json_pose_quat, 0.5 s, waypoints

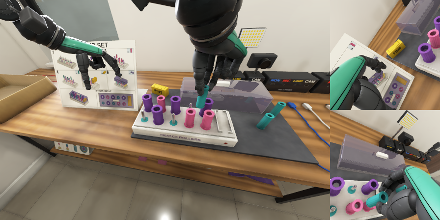R 479 -26 205, 1 -1 -100, 85 -53 1, 17, tips 15 31 124, 23 63 125, 6 62 125, -11 42 56, -22 42 51. L 536 303 186, 2 0 -100, -86 50 -1, 96, tips 15 9 124, 24 -103 125, 6 -102 125, -10 -40 66, -21 -39 60. Base. Camera 230 18 358, 71 17 -69, 18 -98 -6
{"right": {"position": [0.479, -0.026, 0.205], "rotation": [0.007, 0.875, 0.484, 0.002], "gripper": 0.017, "thumb": [0.015, 0.031, 0.124], "index": [0.023, 0.063, 0.125], "middle": [0.006, 0.062, 0.125], "ring": [-0.011, 0.042, 0.056], "little": [-0.022, 0.042, 0.051]}, "left": {"position": [0.536, 0.303, 0.186], "rotation": [0.007, -0.498, 0.867, -0.004], "gripper": 0.096, "thumb": [0.015, 0.009, 0.124], "index": [0.024, -0.103, 0.125], "middle": [0.006, -0.102, 0.125], "ring": [-0.010, -0.040, 0.066], "little": [-0.021, -0.039, 0.060]}, "base": [0.000, 0.000, 0.000]}

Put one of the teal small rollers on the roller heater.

{"right": {"position": [0.481, 0.050, 0.180], "rotation": [0.005, 0.922, 0.387, 0.002], "gripper": 0.002, "thumb": [0.016, 0.041, 0.122], "index": [0.023, 0.058, 0.124], "middle": [0.006, 0.057, 0.123], "little": [-0.022, 0.041, 0.051]}, "left": {"position": [0.537, 0.303, 0.187], "rotation": [0.005, -0.499, 0.867, -0.007], "index": [0.024, -0.103, 0.126], "ring": [-0.010, -0.041, 0.066], "little": [-0.022, -0.039, 0.060]}}
